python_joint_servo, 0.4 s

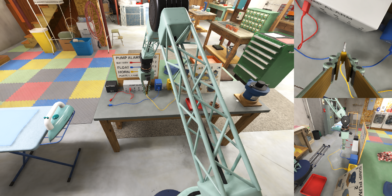R joints -10 55 84 0 41 -6, 910 164 85, -1 0 -100, 28 -96 -1, 14. Torso joints 191. Camera 62 205 824, 72 -4 -69, -6 -100 0
arm.servo_j([-0.182, 0.966, 1.469, 0.009, 0.720, -0.108])
arm.gripper.move(0.014)
torso.move(0.191)

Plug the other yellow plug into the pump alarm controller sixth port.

arm.servo_j([-0.160, 1.027, 1.351, -0.005, 0.761, 0.158])
arm.gripper.move(0.000)
